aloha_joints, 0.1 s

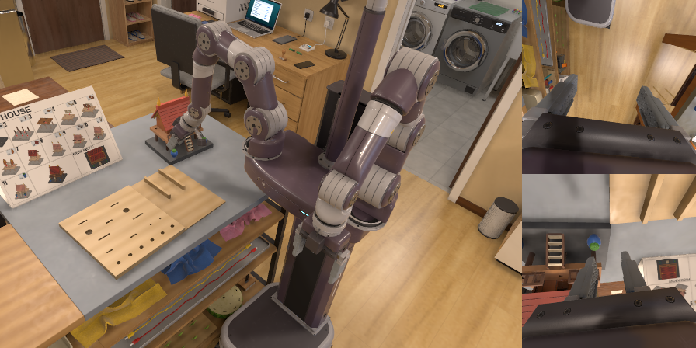R joints 88 25 43 106 -15 -24 6, 101 -585 110, 13 -48 -87, 98 22 3, 38. L joints 4 -10 21 128 0 40 -4, 301 203 298, 1 0 -100, 0 100 0, 94. Torso joints 835. Base. Camera 867 450 1013, -62 -48 -63, -68 73 11
[0.070, -0.167, 0.360, 2.239, 0.007, 0.705, -0.076, 1.00, 1.529, 0.428, 0.756, 1.856, -0.269, -0.423, 0.103, 0.41, 0.835, 0.000, 0.000, 0.000]

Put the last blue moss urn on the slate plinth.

[0.068, -0.168, 0.360, 2.239, 0.008, 0.706, -0.075, 1.00, 1.453, 0.332, 0.785, 1.948, -0.175, -0.444, 0.081, 0.41, 0.835, 0.000, 0.000, 0.000]
